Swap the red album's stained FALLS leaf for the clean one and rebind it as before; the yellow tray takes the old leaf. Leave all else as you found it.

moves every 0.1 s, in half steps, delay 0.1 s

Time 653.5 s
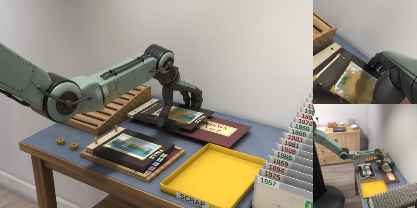C524 R516662580500600502554498584115t520470638i527641640m506642640r484641636e445607488

Rt500498500i500499501r499500500
Rt500497498i500497501m500500499r500499500
Rt500501500i500495502m500499500r500498501
Rt500505502i500493502m500498500r500498501
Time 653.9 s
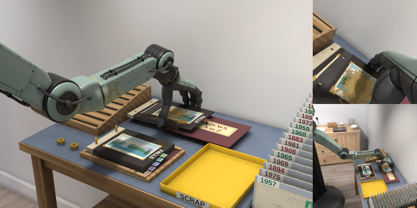C524 R516662581500600502554498584115t520469638i527638641m506639642r484639638e445607488

hold
Rt500507502i500491504m500495502r500498501
Rm500495503
Rt499505502r500497501
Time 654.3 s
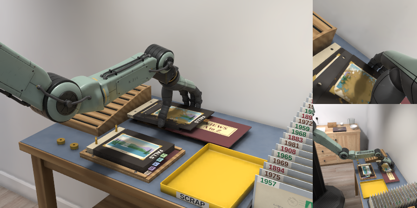C524 R516662580500600502554498584115t521473639i527638641m506638642r484638639e445607488

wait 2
R502500499
R502498499
R500496500
R500492500t497504501i500490504
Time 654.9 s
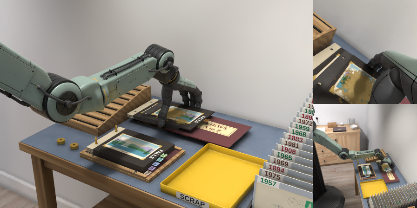C524 R516662580500600502554498584115t521473640i527638642m506638643r484638639e445607488

R500488500
R500486500
R500486500
R500488500
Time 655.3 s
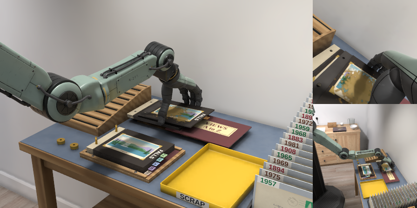C524 R516660580500600502554498584115t520473640i527638642m506638643r484638639e445607488

hold
hold
hold
R506486484
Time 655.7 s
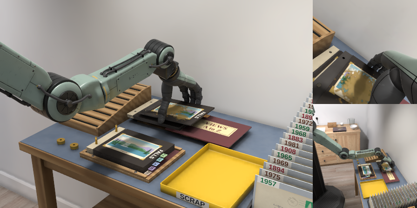C524 R516659580500600502554498584115t520473640i527638642m506638643r484638639e445607488

R511476467500502500500
R515476454500508500500
R517482449500514500500
R517488453499524498500t497503501m500496501r501496501
